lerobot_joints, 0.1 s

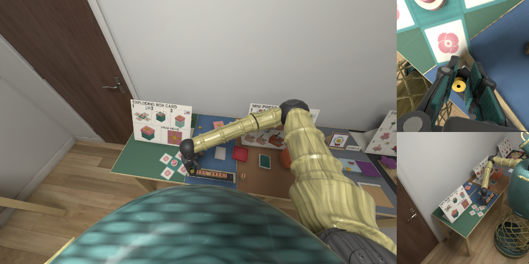R joints 80 23 68 124 -113 -74 77, 459 55 50, 0 0 -100, 48 -88 0, 22. Torso joints 778. Base. Camera 126 0 820, 62 1 -78, 2 -100 0
{"j1.pos": 80.0, "j2.pos": 23.0, "j3.pos": 67.7, "j4.pos": 123.8, "j5.pos": -112.7, "j6.pos": -74.2, "j7.pos": 76.8, "grip.pos": 19, "t1.pos": 777.6, "forward.pos": 0.0, "left.pos": 0.0, "turn_left.pos": 0.0}

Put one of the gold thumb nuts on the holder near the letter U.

{"j1.pos": 79.7, "j2.pos": 23.1, "j3.pos": 67.8, "j4.pos": 123.6, "j5.pos": -113.0, "j6.pos": -74.3, "j7.pos": 79.1, "grip.pos": 33, "t1.pos": 778.5, "forward.pos": 0.0, "left.pos": 0.0, "turn_left.pos": 0.0}
